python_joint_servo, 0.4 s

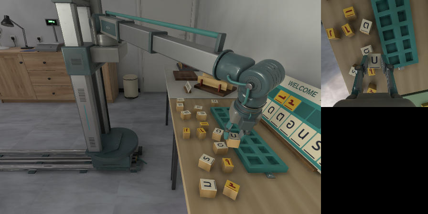R joints 56 85 275 286 14 -98 47, 629 -771 96, 8 33 -94, 97 -22 0, 33. Torso joints 695. Base. Camera 372 -1203 421, 3 89 -46, 100 -3 1
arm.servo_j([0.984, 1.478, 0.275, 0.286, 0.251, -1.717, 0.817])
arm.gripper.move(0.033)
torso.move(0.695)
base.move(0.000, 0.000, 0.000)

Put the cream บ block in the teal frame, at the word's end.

arm.servo_j([0.989, 1.477, 0.272, 0.283, 0.320, -1.616, 1.150])
arm.gripper.move(0.000)
